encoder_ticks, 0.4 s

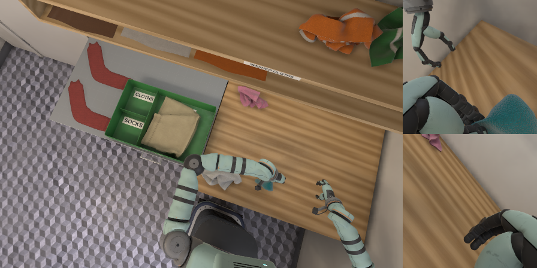R joints 40 81 -23 120 87 -79 62, 507 -311 928, 0 1 -100, 99 15 0, 44, tips 13 11 104, 18 67 105, 4 68 105. L joints 93 32 -71 91 107 -64 14, 479 -100 926, -1 1 -100, -15 99 1, 2, tips 13 -28 105, 19 -42 105, 4 -43 106. Torso joints 191. Base. Camera 336 216 2073, 19 8 -98, 36 -93 0
2503,2969,1790,3413,3034,1145,2756,44,13,11,104,18,67,105,4,68,105,3111,2408,1246,3087,3261,1320,2202,2,13,-28,105,19,-42,105,4,-43,106,191,0,0,2048

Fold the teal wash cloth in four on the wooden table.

2503,2969,1790,3413,3034,1145,2756,44,13,10,105,18,67,105,4,68,106,3111,2408,1246,3087,3261,1319,2202,0,17,-60,89,15,-20,93,4,-30,99,191,0,0,2048
